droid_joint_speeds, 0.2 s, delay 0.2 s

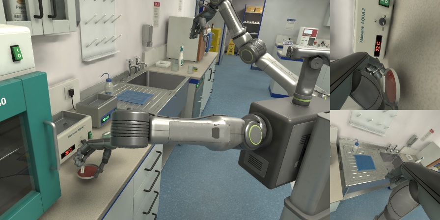R joints 120 4 36 13 -114 29, 709 70 552, 0 0 -100, 100 0 0, 114, tips 18 -13 147, 25 124 148, 5 125 149, -15 125 145, -33 123 122. L joints -27 103 122 31 -79 64, 390 761 51, -29 60 -74, -88 -48 -5, 81, tips 18 -6 148, 25 -108 149, 5 -101 149, -15 -99 145, -33 -102 130. Torso joints 665. Camera -488 886 694, 81 -43 -39, -44 -89 7

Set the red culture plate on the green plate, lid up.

[0.02, -0.01, -0.03, 0.00, 0.02, 0.00, 0.00, 0.000, 0.000, 0.000, 0.000, 0.000, 0.000, 0.000, 0.000, 0.000, 0.000, 0.000, 0.000, 0.000, 0.000, 0.000, 0.63, -0.51, 0.06, -0.03, -0.37, -0.73, 0.42, 0.000, 0.000, 0.000, 0.000, 0.000, 0.000, 0.000, 0.000, 0.000, 0.000, 0.000, 0.000, 0.000, 0.000, 0.000, -0.002]
